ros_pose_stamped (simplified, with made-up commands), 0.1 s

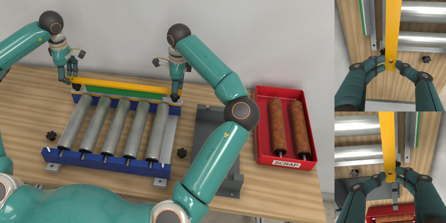R 567 -178 162, 5 1 -100, 100 -1 5, 18, tips 0 -17 145, 12 18 146, -12 18 146. L 568 215 162, 4 0 -100, -100 0 -4, 18, tips 0 18 145, 12 -17 146, -12 -17 146. Base. Camera -211 -262 920, 66 10 -74, 15 -99 1
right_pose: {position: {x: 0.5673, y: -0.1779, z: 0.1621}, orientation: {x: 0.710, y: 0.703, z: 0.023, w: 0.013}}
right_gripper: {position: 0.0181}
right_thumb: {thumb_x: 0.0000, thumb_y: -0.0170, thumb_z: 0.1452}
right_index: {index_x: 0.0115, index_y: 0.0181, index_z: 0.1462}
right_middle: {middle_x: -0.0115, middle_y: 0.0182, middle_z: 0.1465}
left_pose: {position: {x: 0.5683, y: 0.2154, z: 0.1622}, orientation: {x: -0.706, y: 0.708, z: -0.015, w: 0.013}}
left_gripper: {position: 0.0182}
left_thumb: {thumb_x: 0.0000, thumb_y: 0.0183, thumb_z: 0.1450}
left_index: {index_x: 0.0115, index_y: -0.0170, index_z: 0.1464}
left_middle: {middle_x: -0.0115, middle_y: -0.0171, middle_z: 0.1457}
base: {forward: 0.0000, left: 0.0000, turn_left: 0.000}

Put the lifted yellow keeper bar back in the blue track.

right_pose: {position: {x: 0.5383, y: -0.1781, z: 0.1701}, orientation: {x: 0.710, y: 0.703, z: 0.023, w: 0.013}}
right_gripper: {position: 0.0031}
right_thumb: {thumb_x: 0.0000, thumb_y: 0.0045, thumb_z: 0.1355}
right_index: {index_x: 0.0115, index_y: 0.0023, index_z: 0.1404}
right_middle: {middle_x: -0.0115, middle_y: 0.0014, middle_z: 0.1397}
left_pose: {position: {x: 0.5392, y: 0.2162, z: 0.1702}, orientation: {x: -0.706, y: 0.708, z: -0.014, w: 0.013}}
left_gripper: {position: 0.0033}
left_thumb: {thumb_x: 0.0000, thumb_y: -0.0008, thumb_z: 0.1369}
left_index: {index_x: 0.0115, index_y: -0.0001, index_z: 0.1395}
left_middle: {middle_x: -0.0115, middle_y: -0.0027, middle_z: 0.1398}
base: {forward: -0.0002, left: -0.0001, turn_left: 0.000}
